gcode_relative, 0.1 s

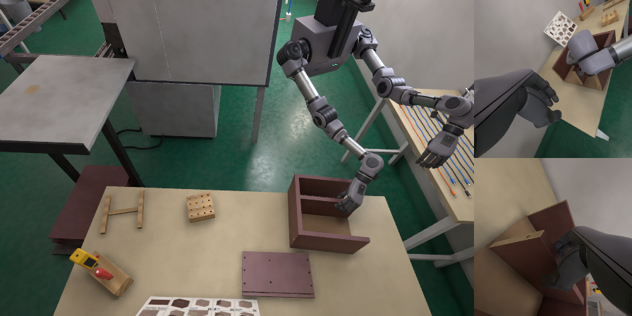R 687 -274 902, -25 -43 -87, 87 -50 0, 42, tips 15 18 124, 23 76 126, 5 75 125, -13 76 122, -34 76 109. L 711 35 1093, 2 -3 -100, -43 90 -3, 16, tips 15 -32 124, 22 -63 125, 5 -62 125, -12 -63 122, -32 -64 110. Base. Camera 925 -926 1855, -54 28 -79, 41 91 3

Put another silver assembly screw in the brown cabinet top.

T1 G91 G1 X2.2 Y5.2 Z10.0 A0.0 B0.0 C0.0 S42.8
T2 G91 G1 X0.0 Y0.0 Z0.0 A0.0 B0.0 C0.0 S15.8
